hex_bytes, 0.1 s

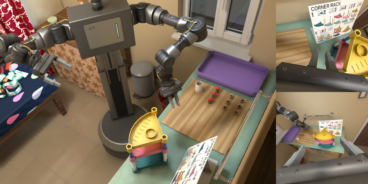R -423 772 818, 82 53 -20, -24 0 -97, 110. L 100 1104 863, 25 82 -52, -90 -1 -44, 22. Base. Camera 1444, -7 75 66, 100 10 0

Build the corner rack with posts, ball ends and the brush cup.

80080080080080080000076D6F781D84F80178ECDD800800800
